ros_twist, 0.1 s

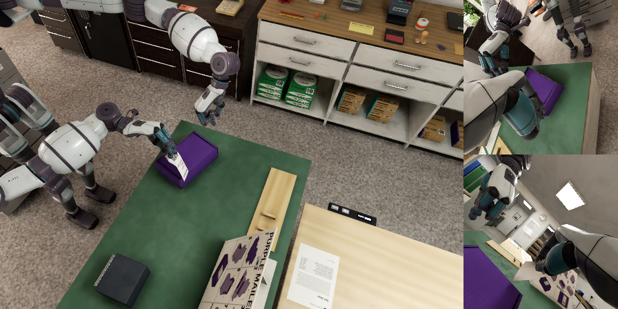R 764 -9 1016, 71 -21 -67, 69 6 72, 0, tips 22 54 154, 31 68 155, 5 69 155. L 846 207 987, 32 -1 -95, 66 72 21, 0, tips 29 -54 100, 26 -59 153, 8 -54 93. Base. Camera 1176 -538 1879, -19 56 -81, 94 35 3

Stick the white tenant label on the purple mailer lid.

right_twist: {linear: {x: 0.036, y: 0.218, z: -0.008}, angular: {x: -0.15, y: -0.04, z: -0.12}}
right_gripper: {position: 0.000}
right_thumb: {thumb_x: 0.000, thumb_y: 0.000, thumb_z: 0.000}
right_index: {index_x: 0.000, index_y: 0.000, index_z: 0.000}
right_middle: {middle_x: 0.000, middle_y: 0.000, middle_z: 0.000}
left_twist: {linear: {x: 0.000, y: 0.000, z: 0.000}, angular: {x: 0.00, y: 0.00, z: 0.00}}
left_gripper: {position: 0.000}
left_thumb: {thumb_x: 0.000, thumb_y: 0.000, thumb_z: 0.000}
left_index: {index_x: 0.000, index_y: 0.000, index_z: 0.000}
left_middle: {middle_x: 0.000, middle_y: 0.000, middle_z: 0.000}
cmd_vel: {linear: {x: 0.000, y: 0.000}, angular: {z: 0.00}}
